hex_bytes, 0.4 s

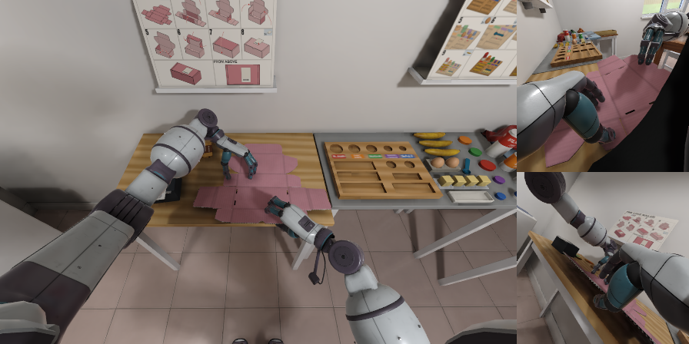R 56 657 321, -46 74 49, -51 -67 53, 41, tips 21 27 153, 30 88 154, 6 88 155. L -80 693 529, 7 88 -46, -100 8 0, 70, tips 24 -13 153, 30 -103 155, 6 -103 154. Base. Head 0 52. Camera 719, 0 79 62, 100 0 0

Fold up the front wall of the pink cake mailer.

650B686DF98B7D482CAB98008008008008008008008008007F68118098008008006647F38038008008008007F27FA80A800800800800800
